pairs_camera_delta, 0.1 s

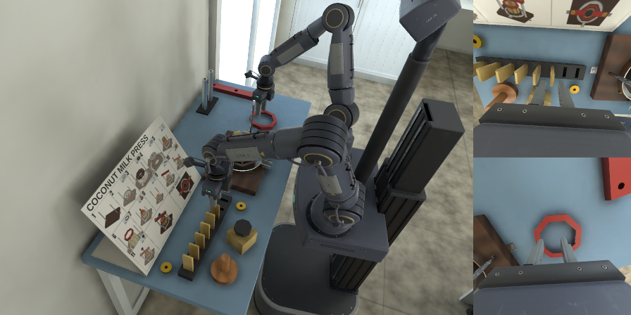R 107 -209 1522, -7 69 72, 56 -57 60, 34. L -67 133 1096, -7 69 72, 35 -66 66, 25. Base. Camera 1005, 7 -70 -72

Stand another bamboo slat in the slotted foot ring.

R: grip=+1 | L: position x=-1 y=+3 z=+3 | base forward=+0 left=+0 turn_left=+0.0
